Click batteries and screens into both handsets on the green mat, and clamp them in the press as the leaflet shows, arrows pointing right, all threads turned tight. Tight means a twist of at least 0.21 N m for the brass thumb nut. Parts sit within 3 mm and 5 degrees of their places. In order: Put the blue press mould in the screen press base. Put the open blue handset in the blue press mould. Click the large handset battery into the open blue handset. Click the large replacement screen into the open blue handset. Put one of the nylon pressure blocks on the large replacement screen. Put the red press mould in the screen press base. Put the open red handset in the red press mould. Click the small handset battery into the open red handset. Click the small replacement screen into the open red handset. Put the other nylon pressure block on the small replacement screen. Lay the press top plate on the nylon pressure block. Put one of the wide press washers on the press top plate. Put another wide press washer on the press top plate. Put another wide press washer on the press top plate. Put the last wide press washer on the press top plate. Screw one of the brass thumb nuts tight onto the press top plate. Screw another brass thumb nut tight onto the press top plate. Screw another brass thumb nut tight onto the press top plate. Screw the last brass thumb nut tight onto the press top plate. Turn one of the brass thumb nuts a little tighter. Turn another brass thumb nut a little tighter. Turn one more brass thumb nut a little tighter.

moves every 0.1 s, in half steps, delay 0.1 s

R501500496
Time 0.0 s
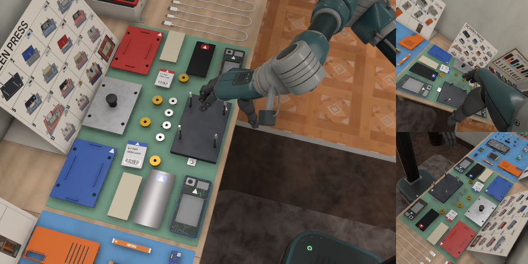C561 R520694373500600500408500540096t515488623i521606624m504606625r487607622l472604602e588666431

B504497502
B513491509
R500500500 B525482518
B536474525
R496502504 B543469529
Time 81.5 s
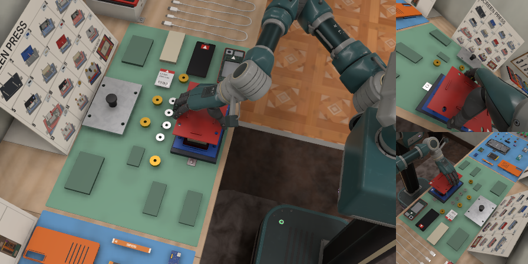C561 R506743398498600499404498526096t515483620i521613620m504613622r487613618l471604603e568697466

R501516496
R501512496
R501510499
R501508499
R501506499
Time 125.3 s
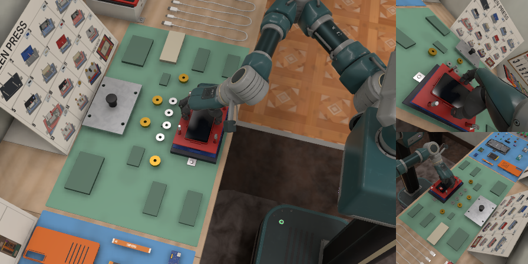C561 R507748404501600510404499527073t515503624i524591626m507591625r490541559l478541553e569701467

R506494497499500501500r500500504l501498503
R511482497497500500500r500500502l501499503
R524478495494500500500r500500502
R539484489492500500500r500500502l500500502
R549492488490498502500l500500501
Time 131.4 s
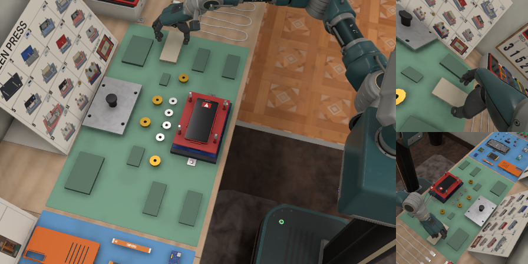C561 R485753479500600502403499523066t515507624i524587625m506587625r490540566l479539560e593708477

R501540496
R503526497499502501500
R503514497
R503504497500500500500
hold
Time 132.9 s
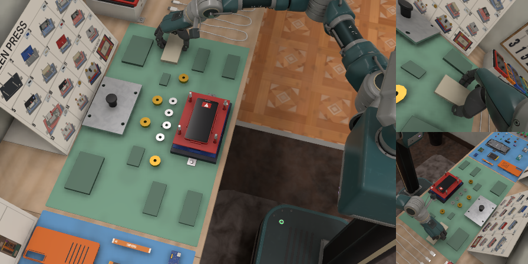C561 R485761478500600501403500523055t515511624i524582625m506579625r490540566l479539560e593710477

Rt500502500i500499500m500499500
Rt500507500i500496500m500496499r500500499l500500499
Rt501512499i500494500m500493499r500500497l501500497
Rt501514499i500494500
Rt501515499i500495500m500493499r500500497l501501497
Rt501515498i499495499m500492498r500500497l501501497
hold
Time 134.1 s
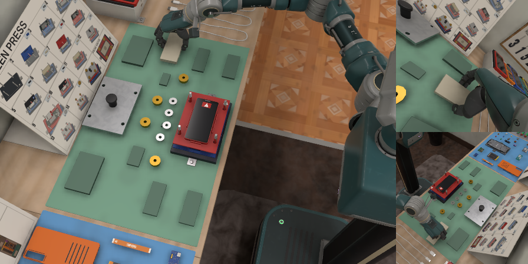C561 R485758478500600501403500523050t515513624i523577625m506577625r490540558l479540553e592709477

R503426494
R507412480r499501499l500501499e499470499
R513412458
R521430432
R527456411t500515499i500495500r500502499
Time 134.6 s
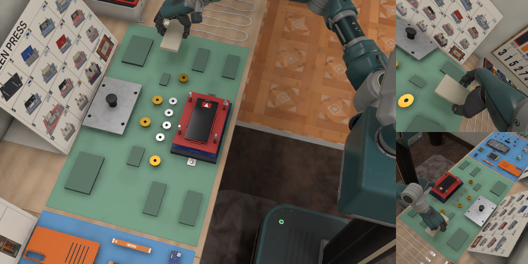C561 R487739471499600501403499523049t515513624i523577625m506577625r490542556l478542551e593703477

R530476398500502500500
R533488395
R534492393
R534494393
R533494392500500497500
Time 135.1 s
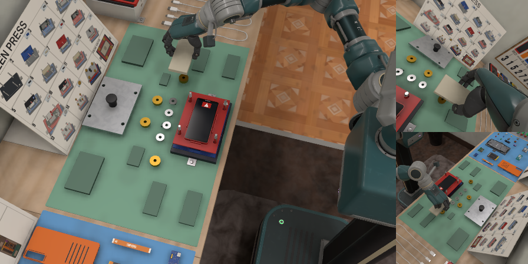C561 R495735445498600502403498525049t515513625i524577625m506577625r490543556l478542551e593702477

R533494392e468486490
R533492392e467480489
R533494395499502499500
R533500398
R530508404
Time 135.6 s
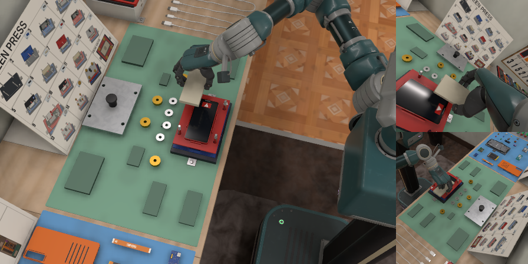C561 R503734418499600501403499526049t515513625i524577625m506577625r490543556l478542551e582698473

R526526421
R517540442
R511544467
R506538484
R503522494
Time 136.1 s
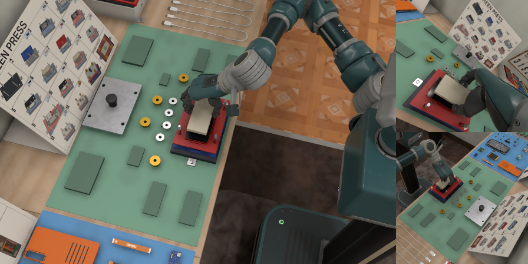C561 R507744405499600501403499526049t515513625i524577625m506577625r490543556l478542551e574700470

hold
hold
hold
R501504499
R501512499501498501500
R501516499
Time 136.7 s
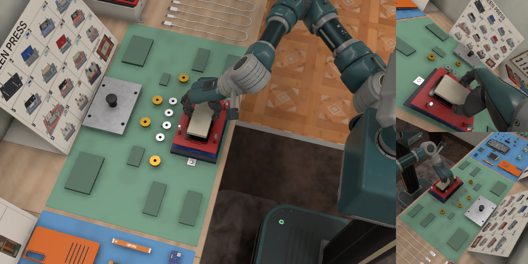C561 R507745405499600501403499525049t515513625i524577625m506577625r490543556l478542551e574701470

R501512499
R503508497
R503506497
Rt499515498
hold
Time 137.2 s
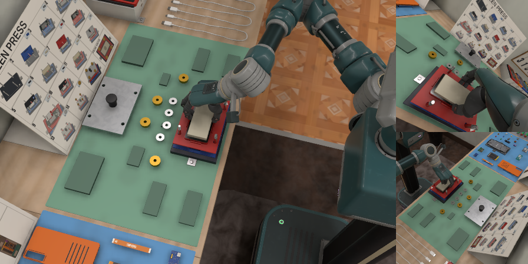C561 R507748405499600501403498525049t515513625i524577625m506577625r490543556l478542551e574702470

hold
Rt500507499i500498499m500496499
Rt501500500i500501500m500499500
Rt501499500m500501500
Rt501499500i500502500m500502500
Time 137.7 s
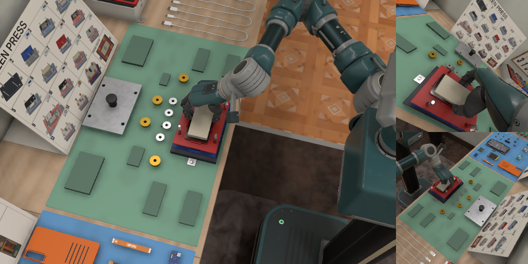C561 R507748405499600501403498525053t515511625i524579625m506579626r490543556l478542551e574702470

Rt500498500i500502500m500502500
Rt500497500i500503500m500503500
Rt500494500i500507500m500508500r500498504l500499501
Rt500496500l501498505
Rt500498500r500498507l500499504
Rl500499503
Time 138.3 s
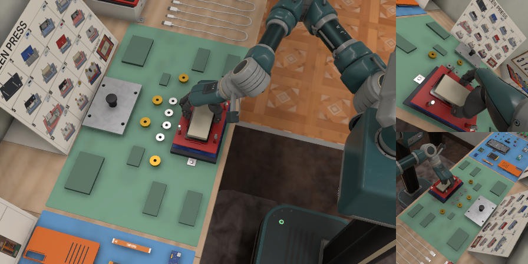C561 R507747405499600501403498525066t515506625i524586625m507587626r490541560l479540555e574702470

R503492497t500501500l500500502
R506476497r500500502
R506462497r500500502l500500502
R503458497r500500502
R501468496r500500502l500500502
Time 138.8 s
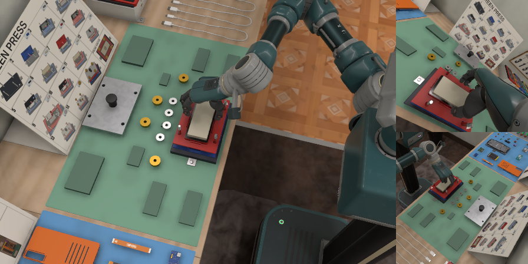C561 R507740405498600501403498525065t515507625i524586625m507587626r490541565l478540558e575700470

R503484497
Rl501500501
R501498499
Rl501499501
R489500501t500505500i500494500m500494500
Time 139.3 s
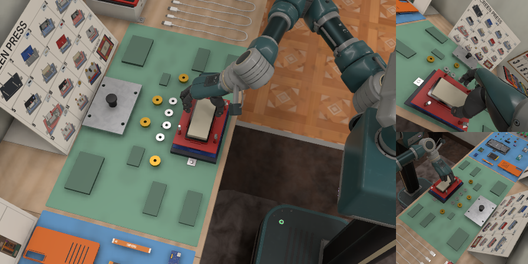C561 R508739405499600501403498525065t515507625i524586625m507587626r490541566l479540559e575699470

R468502506t500510500i500489500m500489500
R444502511t500506500i500494500m500493500
R426504517t501512499i499494500m500494499r500500499l500500499
R412504520t500500499i500498500r500499500l500501500e471502485
R406504523500502500500t500503500i500497500m500497500l500501500e465500479
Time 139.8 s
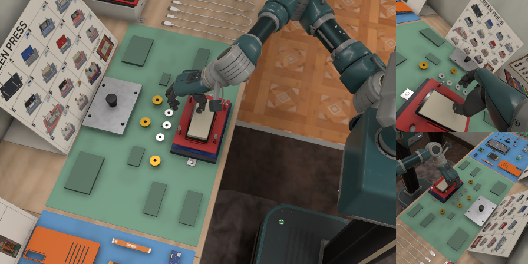C561 R490740409499600501403499525044t515518624i523576625m506576625r490540566l479539559e569700467

R404504523t501513498i500492499m500492499r500500499l500500499e462504476
R404504523t500501500i500499500m500499500r500501500l500499500e462504474
R402504525m500501500
R402502525r500500501l500500501
R405502522
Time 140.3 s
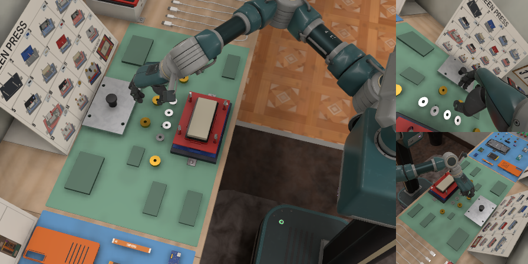C561 R467742416500600501403500526041t515519624i524575625m507575625r490541566l479539559e558700459

R408502522
R416506519500502503500
R429508516
R445512513
R461514511
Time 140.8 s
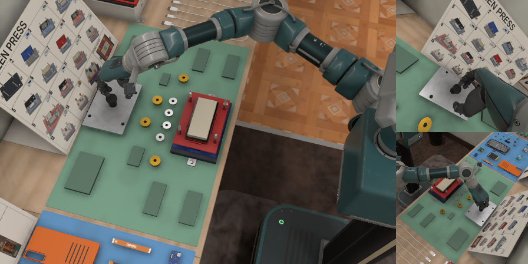C561 R447744421500600501403500526042t515518624i524575625m507575625r490540566l478539560e547702448

R478514504
hold
R500500497
R501498499
R501498499501500501500
hold
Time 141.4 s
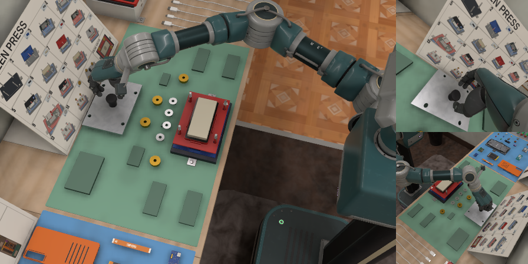C561 R444746422500600501404499526042t515518624i524575625m507575625r490540566l478539560e545703446

hold
R503520497
R503542497
R503546497
R503532497
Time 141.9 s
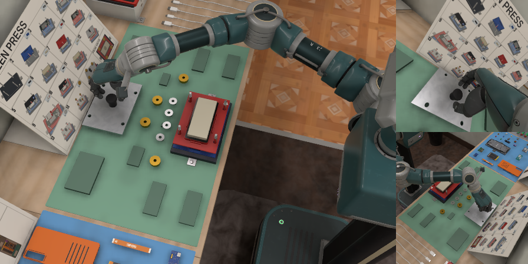C561 R444751422499600501403499526042t515518624i524575625m507575625r490540566l478539560e546706447

R503516497
hold
hold
Rt500503500i500497500m500498500
Rt500508500i500492500m500492500
Rt500506500i500494500m500494500
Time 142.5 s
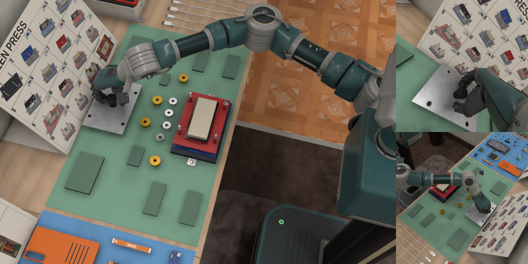C561 R444755422499600501403499526037t515521624i524572625m506573625r490540566l478539560e546707447

Rt501512498i499495499m500495499r500500498l501500499
Rt500499500i500498500m500499500r500500499l501500500
Rt500502500i500496500m500496500r499500500
Rt499495502r500500501
Rt500497501i500497500m500496500
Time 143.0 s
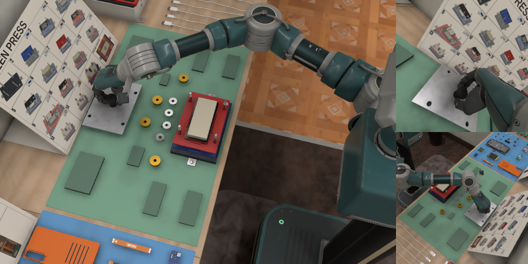C561 R444755422499600501403499526025t515526624i523565625m506566625r490540566l479539560e546707447

Rt501516496i499493498m499493498r500500499l500500499
Rt500504499i500499500m500499500r499500500l499500500
Rt500509498i500497499m500497499r500500499l500500499
Rt502519494i499490497m500492497r500501498l500500498
Rt503531487i498483494m499485493r500500497l501501497
Rt503528489i498486495m499487494r500500497
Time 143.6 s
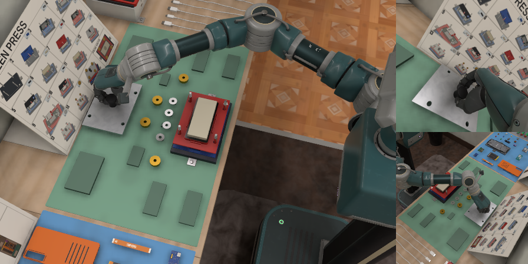C561 R444755422499600501403499526016t515531623i524562625m506562624r490541564l478539557e546707447

Rt502520493i498489496m500491496r500500497l501501497
Rt501516495i498491497m500493497r500500497
Rt501513496i499493498m500495498l500500498
Rt501510497i499494498m500496499r500501497l500500498
Rt501509498i499495499m500497499l500500498
Rt500505501m500498499
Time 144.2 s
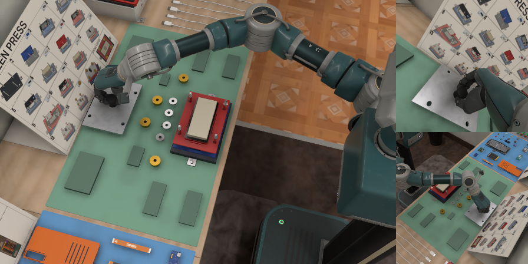C561 R444755422499600501403499526017t516530623i524562625m506561624r490541559l478540554e546707447

Rt501516499m500497499r500500499
Rt501516499
hold
R500500497t501514497
Rt501514497
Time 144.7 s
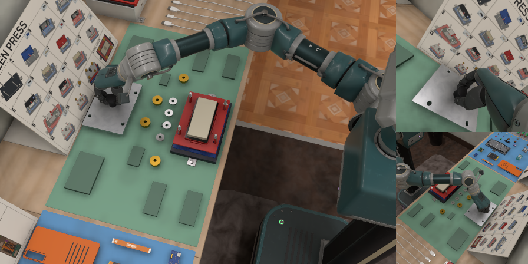C561 R444755422499600501403499526017t515531626i524563625m506562625r490541558l479540553e546707447

Ri499493498
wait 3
R500486497
R500468497
R501440496
R511420494
R540416488
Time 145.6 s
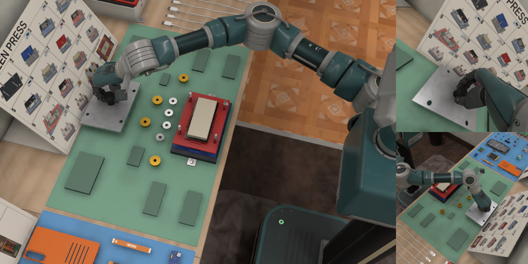C561 R443747421499600501403499526017t515532626i524565626m506563625r490541558l479540553e546702447

R573430482
R596452474
R608474470
R609484469
R609486469
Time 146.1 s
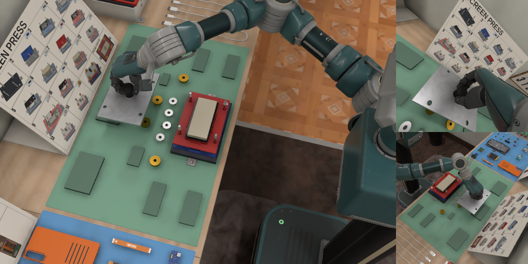C561 R464735416498600502404498526017t515532626i524565626m506563625r490541558l479540553e558697459

R609484469
R610486467
R609486469
R605488470
R592490475
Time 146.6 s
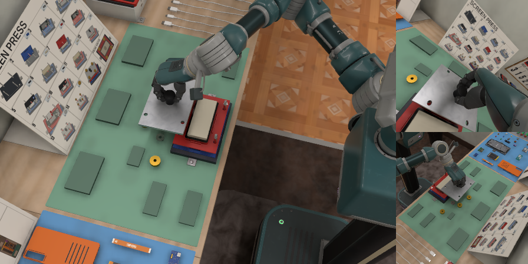C561 R492731409498600502404497526017t515532626i524565626m506563625r490541558l479540553e570695467

R578496476
R559504483
R542510487
R521508492
hold
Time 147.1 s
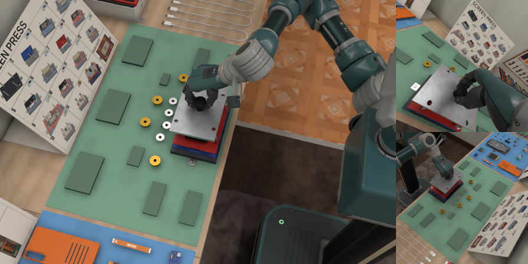C561 R508732405498600501404498526017t515532626i524565626m506563625r490541558l479540553e574695469

hold
R503496497
hold
R506500497504502504500
R506502497507502507500
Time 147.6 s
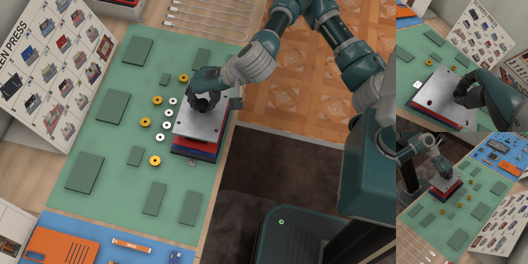C561 R508733405498600502404498526017t515532626i524565626m506563625r490541558l479540553e574695469

R504504496
R503506497
R503508497
R503508497
R501510496
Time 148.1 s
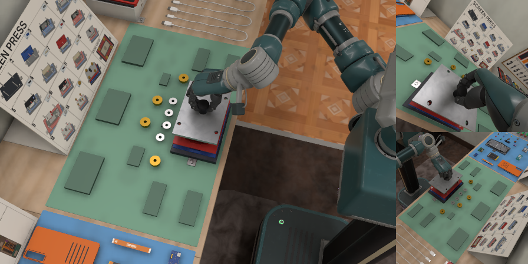C561 R508735405496600505404495527017t515532626i524565626m506563625r490541558l479540553e574696469

R500510497
R501510499
R501508499
R503508497
R503506497
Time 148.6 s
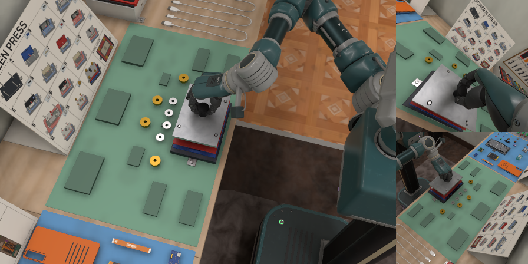C561 R508738405496600505404495527017t515532626i524565626m506563625r490541558l479540553e574698469

R503506497
R501504499
R501504499
R501502496
R501500496
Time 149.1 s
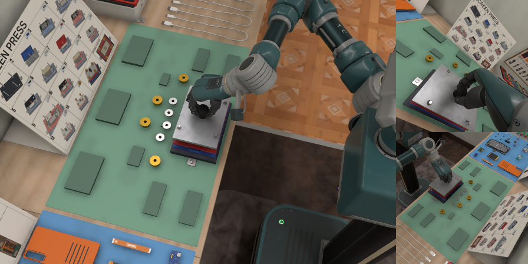C561 R508741405496600505404495527017t515532626i524565626m506563625r490541558l479540553e574699469

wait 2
R501500499t500506499i499496499m500498499
Rt499500500i500499500m500499500
Rt500499500i500501500m500501500
Rt500499500i500502500m500502500
Rt500498500i500503500m500503500
Rt500498500i500503500m500503500
Rt500491498i500507499m500508500r500500502l500500502
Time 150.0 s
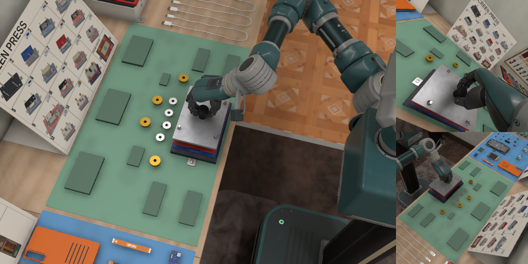C561 R508741405496600505404495527023t515529627i525567626m506566625r490541558l479540553e574699469

Rt500488498i499511500m500513500r500500504l500499504
Ri499510500r500499503l500499503
Rt500495499i499505500m500505500r500500502
Ri500499500m501499500r500500502l501500502
Ri500497500m501497500r500500502
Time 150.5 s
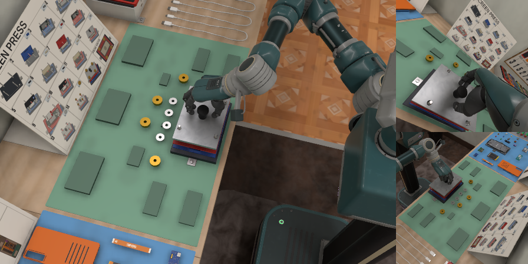C561 R508741405496600505404495527046t515518625i524578626m506578625r490541562l478539556e574699469

R503490497r500500502
R500476497m500499500r500500502l500500502e503484500
R500462497r500500502e503474497
R500460497r500500502l500500502e503476497
R501468499e503490500
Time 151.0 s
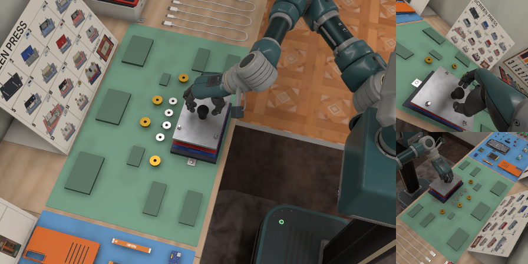C561 R508736405496600505404494527043t515518624i524576626m507576625r490541565l479539559e574695469

R501482499e501494499
hold
hold
hold
Rt500499500i500501500m500499500
Rt500493501i498509501m499489495
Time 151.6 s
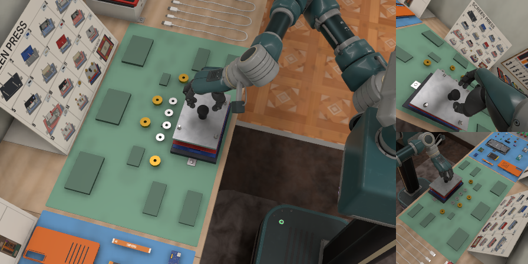C561 R508733405496600505404495527043t515518624i524576626m506575625r490541566l479539560e574694469

Rt500482501i495520501m498475479
Rt500475500i493525499m499470459
Rt501477498i494521497m501479459
Ri496511497m501492475
Rt500494498m501498491
